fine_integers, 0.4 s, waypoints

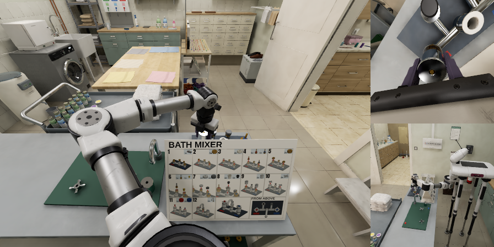R 724 -87 963, 7 -4 -100, -56 -83 0, 47. Base. Camera 253 0 1462, 75 0 -66, 0 -100 0
72353,-8692,96256,29846,-9100,1162,4687,0,0,0

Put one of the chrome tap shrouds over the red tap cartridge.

72382,-8712,95793,29843,-9102,1143,4008,7,3,-4
